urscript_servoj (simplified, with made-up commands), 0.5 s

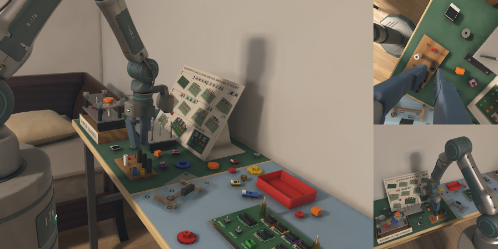R joints -42 34 116 0 30 90, 388 327 885, 0 0 -100, 74 67 0, 21. Torso joints 199. Base. Camera 418 -784 1363, 10 93 -35, 100 -9 5
servoj([-0.7408, 0.5928, 2.0221, 0.0002, 0.5243, 1.5779])
rq_move(196)
set_torso([0.199])
set_base([0.000, 0.000, 0.0000])

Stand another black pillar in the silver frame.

servoj([-0.7457, 0.6534, 2.0183, -0.0002, 0.4676, 1.5826])
set_base([0.000, 0.000, 0.0001])
